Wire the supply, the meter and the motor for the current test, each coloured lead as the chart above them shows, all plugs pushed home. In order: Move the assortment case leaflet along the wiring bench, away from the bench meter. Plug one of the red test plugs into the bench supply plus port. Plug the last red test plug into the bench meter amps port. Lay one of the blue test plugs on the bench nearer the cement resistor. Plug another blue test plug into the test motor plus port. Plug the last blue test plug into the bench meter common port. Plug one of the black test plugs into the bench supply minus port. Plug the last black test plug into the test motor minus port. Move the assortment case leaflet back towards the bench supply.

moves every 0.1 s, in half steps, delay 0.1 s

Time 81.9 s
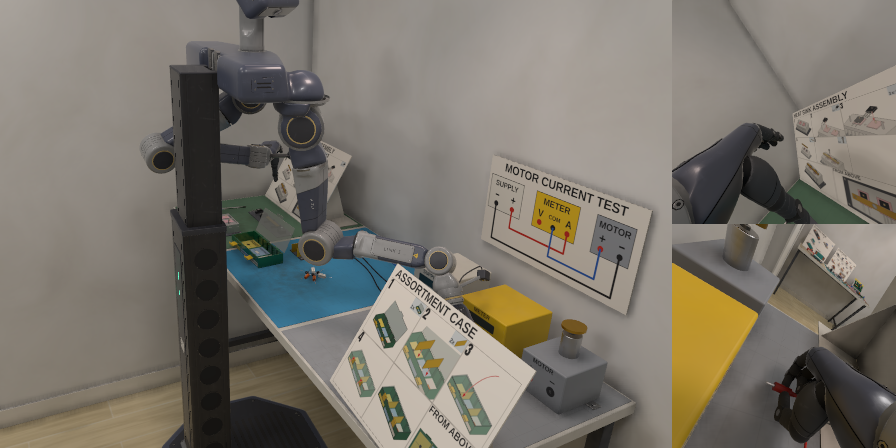C521 R586693541504600502536501407000t516536605i519555608m507545563r490543555l478542551e501644593 L455642755513576563498564423096t515512623i521394624m504394625r487393622l472396602e380611661

R529498516t503520488i505480485
R518498512
R512498508
R506498504
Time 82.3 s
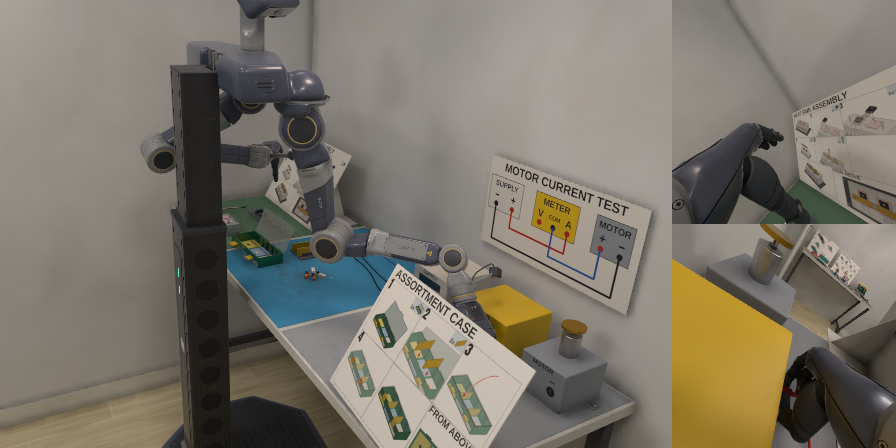C521 R592692545504600502536500407000t515536605i519555608m507545563r490543555l478542551e505643593 L455642755513576563497564423096t515512623i521394624m504394625r487393622l472396602e380611661

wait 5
R498500501
hold
hold
hold
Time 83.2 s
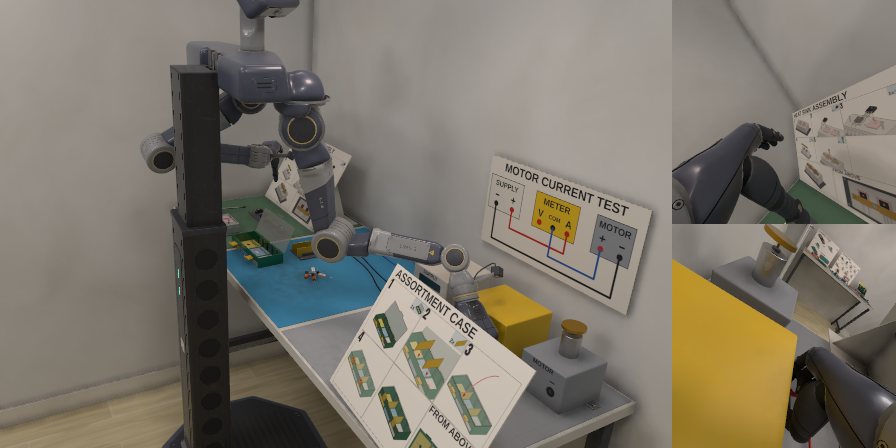C521 R593693545504600502537500407000t515536605i519555608m507545563r490543555l478542551e505643594 L455642755513576563498564423096t515512623i521394624m504394625r487393622l472396602e380611661

R499498503500498500500
R502498506
R504498505
R506498504
R506498504
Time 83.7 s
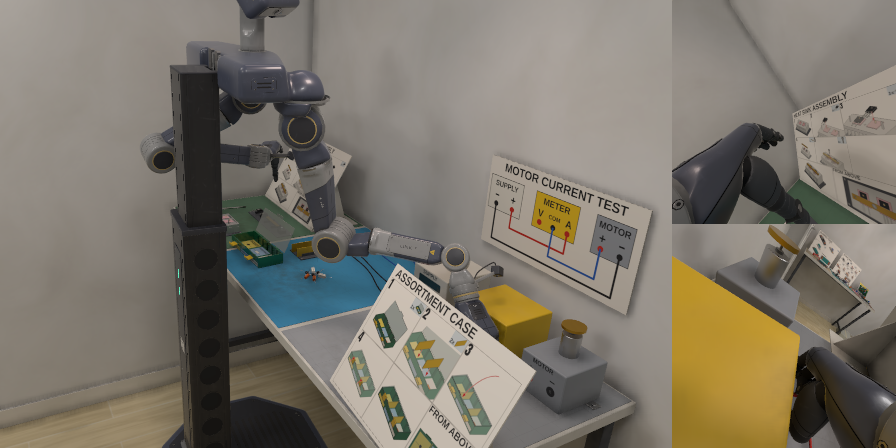C521 R593693546504600502537500407000t515536605i519555608m507545563r490543555l478542551e506642594 L455642755513576563498564423096t515512623i521394624m504394625r487393622l472396602e380611661

R503498503
hold
hold
hold
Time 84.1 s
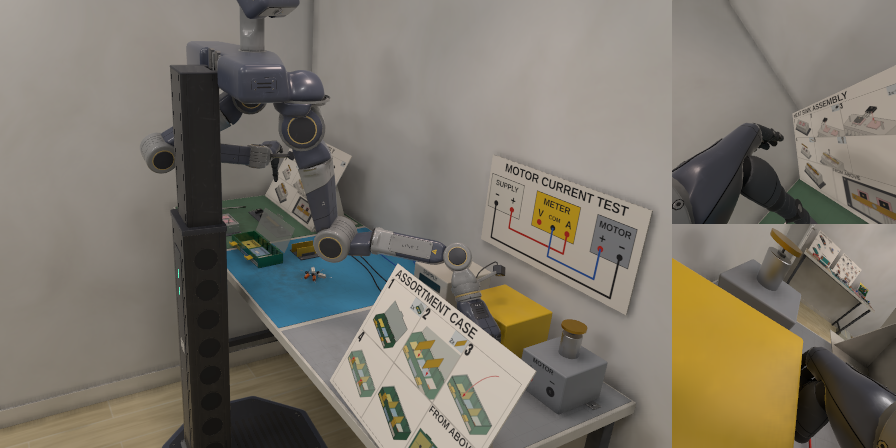C521 R594692546504600502537500407000t515536605i519555608m507545563r490543555l478542551e507642594 L455642755513576563497564423096t515512623i521394624m504394625r487393622l472396602e380611661

hold
R504500505
R508498508
R508498510
R511498511
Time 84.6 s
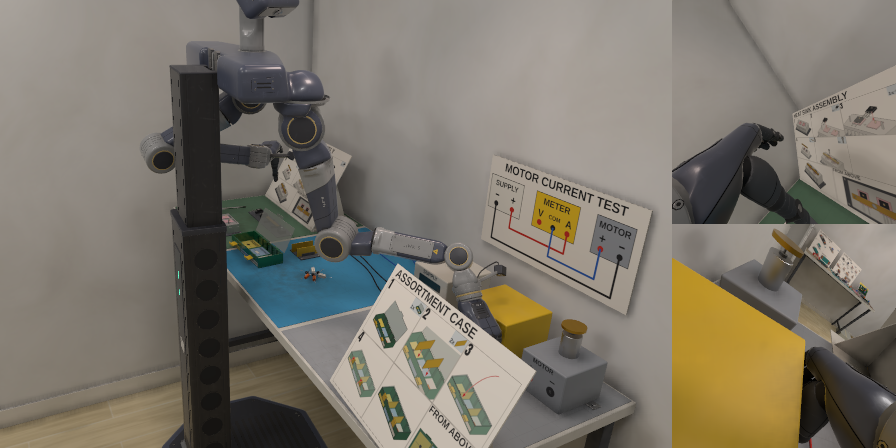C521 R595693547504600502537501407000t515536605i519555608m507545563r490543555l478542551e508642594 L455642755513576563498564423096t515512623i521394624m504394625r487393622l472396602e380611661

R511496511
R509498511
R513498510
R515498511
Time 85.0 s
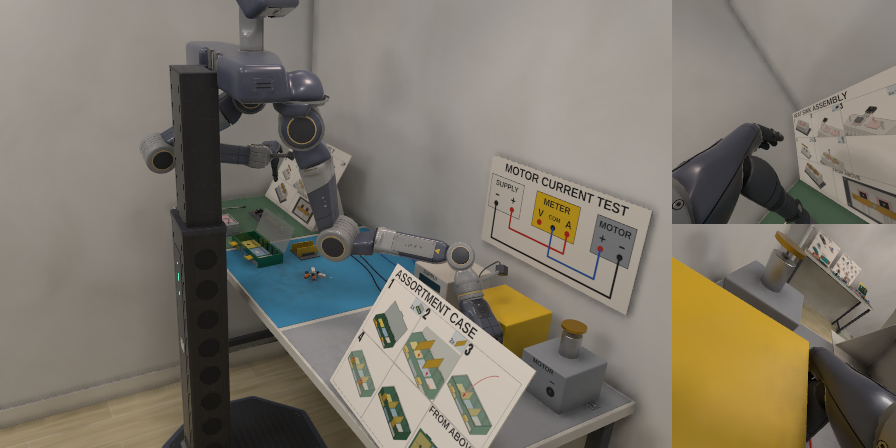C521 R596693547503600502536501407000t514537605i519556608m507545563r490543555l478542551e509641594 L454642755513576563498564423096t515512623i521394624m504394625r487393622l472396602e380611661

R514496513
R515496515
R515496515
R516494517
